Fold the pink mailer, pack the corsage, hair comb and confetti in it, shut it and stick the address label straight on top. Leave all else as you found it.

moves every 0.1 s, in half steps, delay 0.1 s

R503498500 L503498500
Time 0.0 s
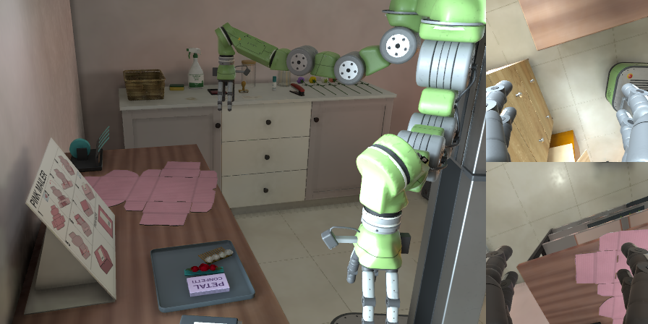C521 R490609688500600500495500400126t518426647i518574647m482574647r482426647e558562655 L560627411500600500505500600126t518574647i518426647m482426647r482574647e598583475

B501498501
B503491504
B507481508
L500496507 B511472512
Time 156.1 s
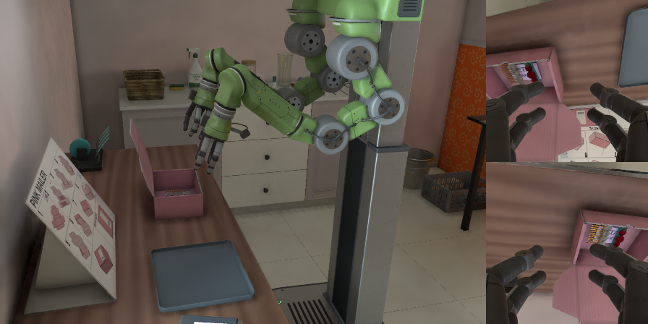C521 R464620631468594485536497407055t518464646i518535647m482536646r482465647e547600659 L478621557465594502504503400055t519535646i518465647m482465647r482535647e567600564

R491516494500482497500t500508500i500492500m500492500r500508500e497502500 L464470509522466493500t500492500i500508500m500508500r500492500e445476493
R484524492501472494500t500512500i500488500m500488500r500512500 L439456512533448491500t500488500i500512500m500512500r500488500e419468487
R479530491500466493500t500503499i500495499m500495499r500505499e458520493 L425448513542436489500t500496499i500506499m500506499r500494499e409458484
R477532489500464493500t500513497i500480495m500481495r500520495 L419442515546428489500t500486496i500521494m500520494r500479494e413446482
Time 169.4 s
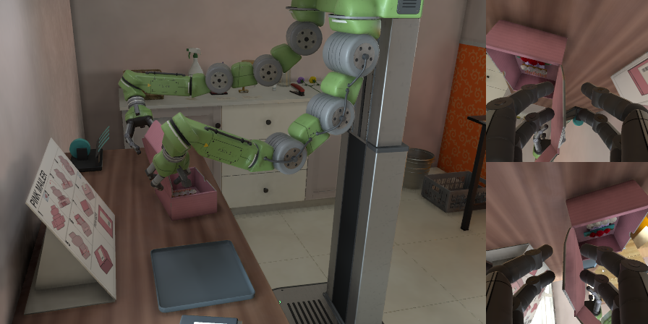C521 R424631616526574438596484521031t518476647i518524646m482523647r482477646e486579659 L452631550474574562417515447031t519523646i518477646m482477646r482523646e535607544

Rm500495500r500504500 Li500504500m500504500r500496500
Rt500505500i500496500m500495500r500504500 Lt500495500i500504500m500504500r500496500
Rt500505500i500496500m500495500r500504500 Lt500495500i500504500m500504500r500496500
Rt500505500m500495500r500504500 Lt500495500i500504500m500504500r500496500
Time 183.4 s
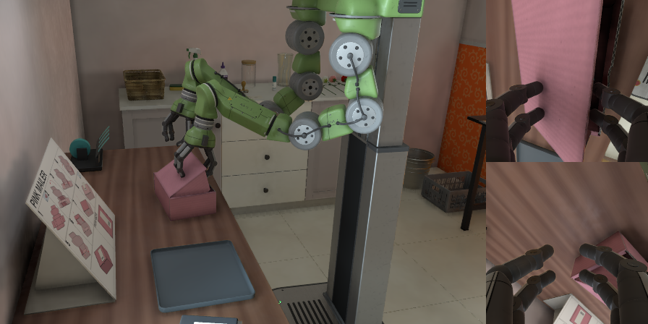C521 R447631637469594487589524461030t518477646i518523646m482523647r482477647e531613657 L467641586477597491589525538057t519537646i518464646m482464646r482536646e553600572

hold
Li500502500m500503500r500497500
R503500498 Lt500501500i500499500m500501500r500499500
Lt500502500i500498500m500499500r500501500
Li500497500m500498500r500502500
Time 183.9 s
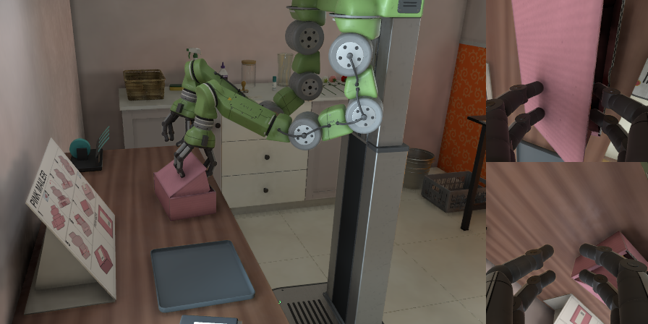C521 R447631637469594487589524460030t518477646i518523646m482523647r482477647e531613657 L467641586477597491589525538059t519538646i518463646m482463646r482537646e553600572

R502498499 Lt500502500m500498500r500502500
Li500498500
Lt500497500i500504500m500505500r500496500
Lt500495500i500506500m500507500r500493500
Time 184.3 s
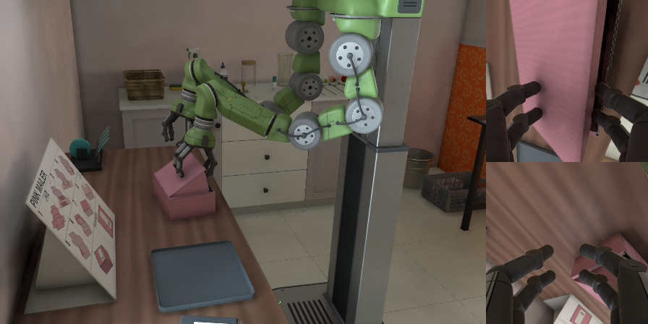C521 R447631637469594487589524460030t518477646i518523646m482523647r482477647e531613657 L467641586477597491589524538064t519540646i518460646m482461646r482539646e553600572

Lt500493500i500509499m500510499r500491500
L506504501498502504500
L508510501496504508500i500506499m500507499r500494499
L510512503t500500499i500501500m500502500r500499500
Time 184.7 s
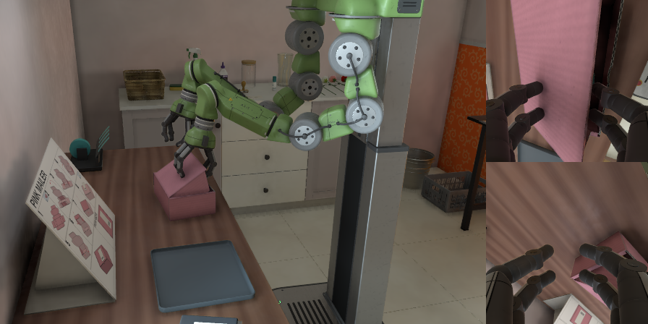C521 R447631637469594487589524460030t518477646i518523646m482523647r482477647e531613657 L467641586474596489589528536055t519535646i518464646m482464646r482535646e555602572

L510512503t500501500i500500501m500500501r500501500
L510510503500500500500t500502500i500499501m500499501
L507512502t500501500i500499500m500499500r500501500
L506510501t500501500r500501500
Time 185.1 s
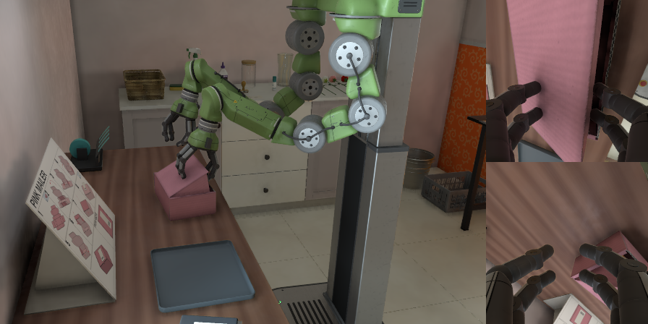C521 R447631637469594487589524460030t518477646i518523646m482523647r482477647e531613657 L468643587473596489589530536062t519539646i518461647m482461647r482538646e557603572

hold
hold
hold
L504502499504502495500t500501500i500499501m500499501r500500499
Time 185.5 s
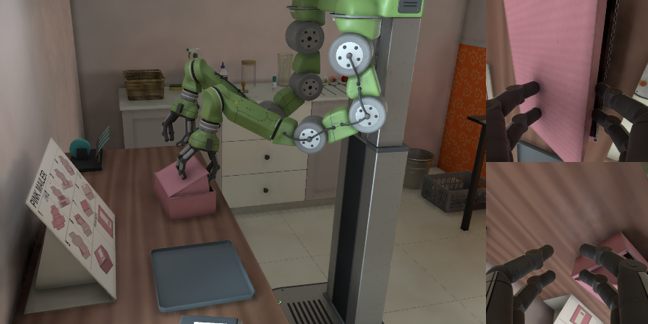C521 R447631637469594487589524460030t518477646i518523646m482523647r482477647e531613657 L469643587473596489589529536065t519540647i518460646m482460646r482540646e557603572

L507502500503502490500t500503500i500497501m500497501r500502500
L508502501503502488500t500505500i500495501m500495501r500504500
L508502501505500489500r500503500
L508504501506500488500t500505500i500495500m500494500r500505500
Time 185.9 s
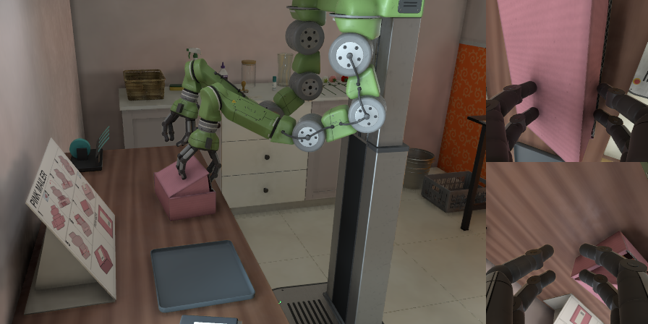C521 R447631637469594487589524460030t518477646i518523646m482523647r482477647e531613657 L470643587478597491590524535073t519544647i518455647m482455647r482543646e556602572

L508506501505500489500t500503500i500496500r500503500
L508508501503500490500t500503500i500496500m500495500r500503500
L508512501502500493500t500502500i500495500m500495500r500503500
L508516501502500493500
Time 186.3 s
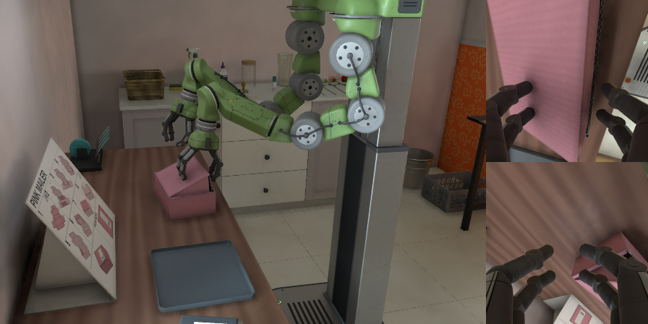C521 R447631637469594487589524460030t518477646i518523646m482523647r482477647e531613657 L471644588483598493592518536082t519548647i518450646m482450646r482547646e554600572

L510516503502500493500
L507516502
L506518501t500501500r500501500
L506518501
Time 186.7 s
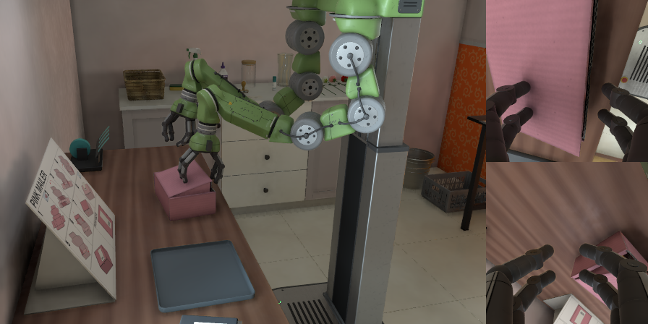C521 R447631637469594487589524460030t518477646i518523646m482523647r482477647e531613657 L472646588485599494592516536085t519549647i518448646m482448646r482549646e554600572

L506518501500500500500i500500501m500500501
L504516499i500501500m500501500
L504514499498500501500
L503512500i500502500m500502500
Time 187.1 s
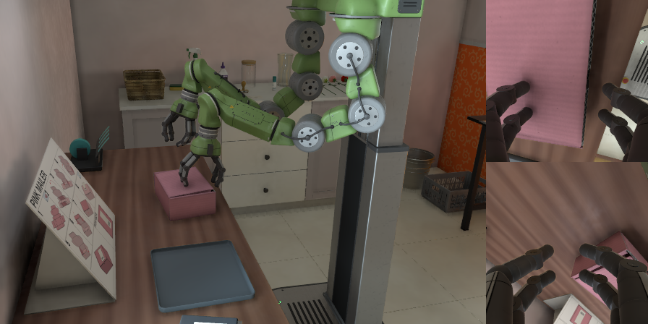C521 R447631637469594487589524460030t518477646i518523646m482523647r482477647e531613657 L473649588484599493592517536086t519550647i518447646m482448646r482549646e556602572

L503510500500500500500i500503500m500503500
Li500504501
Lm500504500
Li500504501m500504501
Li500505501m500504501
L504502499502500499500m500504501
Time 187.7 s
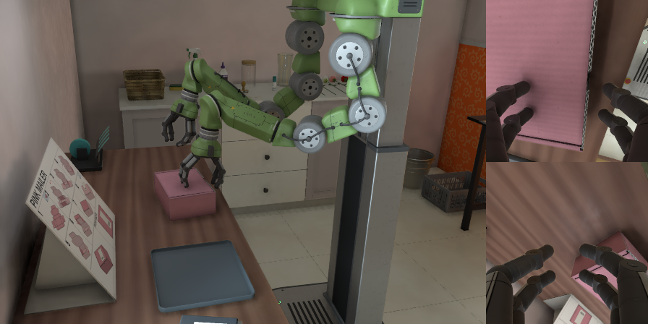C521 R447631637469594487589524460030t518477646i518523646m482523647r482477647e531613657 L473650588483598493591518536086t519550647i518448647m482449646r482549646e556603572

L504484499500500503500i500505501
L505464496498500504500t500498500i500504500r500497500
L506440481495500511500t500493500i500506500m500507500r500491500
L510432463493500515500t500489500i500510499m500511499r500487500
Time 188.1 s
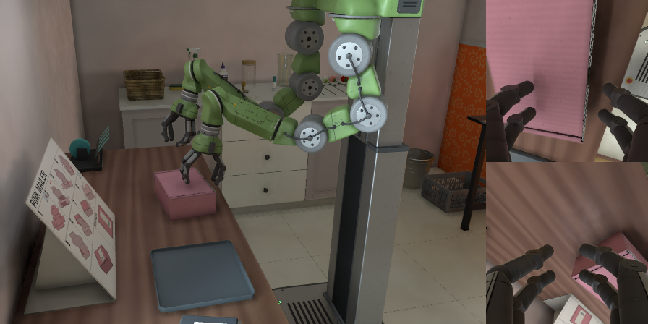C521 R447631637469594487589524460030t518477646i518523646m482523647r482477647e531613657 L473643587479597491591523536079t519548647i518453647m482453647r482547646e559601571

L516436444495500516500i500511499m500511499r500488500
L517444431495500516500t500493500i500512500m500512500r500488500
L517450425493500515500t500492500i500512500m500512500r500489500
L517454428493500515500t500489500i500505500m500505500r500495500
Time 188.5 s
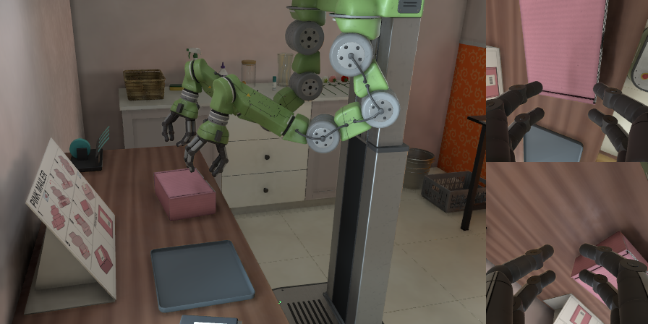C521 R447631637469594487589524460030t518477646i518523646m482523647r482477647e531613657 L476632575468594488588534534058t519538647i518464647m482465647r482534646e565601568

L514462441494500512500t500495500i500505500m500505500r500495500
L510470456494500509500t500495500i500503500
L507484475t500495498i500510498m500510498r500490498
L504494492t500498500i500502500m500502500r500499500
